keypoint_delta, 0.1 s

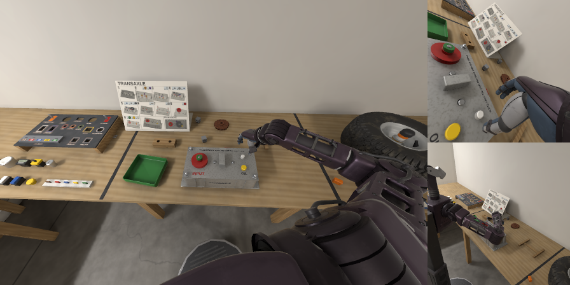R 137 489 382, 0 100 0, -47 0 88, 57, tips 13 5 105, 20 75 106, 5 74 106, -8 34 55, -18 33 50. Base. Head -20 50. Camera 669, 0 77 64, 100 0 0

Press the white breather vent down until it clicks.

R499477500512500479490500521t500484498i500514498m500516499r500500499l500500500
